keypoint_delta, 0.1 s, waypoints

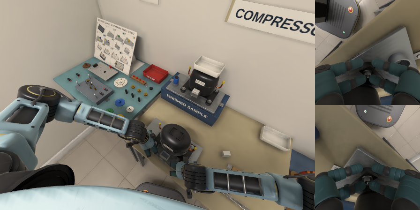R 118 670 124, -1 96 29, -100 0 -3, 15, tips 19 -15 109, 19 15 109, -19 10 105, -19 -11 105. L -27 667 231, 27 96 8, -28 0 96, 14, tips 19 15 109, 19 -15 109, -19 -10 108, -19 11 108. Base. Camera 1493, 0 80 60, 100 0 0

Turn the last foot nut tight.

R503509503504500498495500497i500500500m500499504r500499504 L503506494491499511502500515t500500500i500500500m500500500r500500500 B500500500
